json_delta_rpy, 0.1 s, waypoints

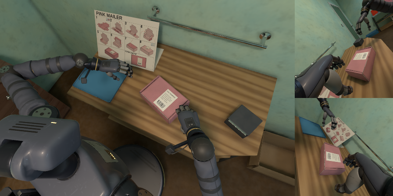R 420 -152 192, 17 20 -97, 62 74 26, 70, tips 15 4 124, 21 89 125, 4 89 125, -12 90 122, -28 91 109. L 446 221 187, 25 -34 -91, -53 74 -42, 70, tips 15 -4 124, 21 -89 125, 4 -89 125, -13 -90 121, -28 -91 108. Base. Camera 202 -248 945, 26 35 -90, 62 -78 -12

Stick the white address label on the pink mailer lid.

{"done": true}
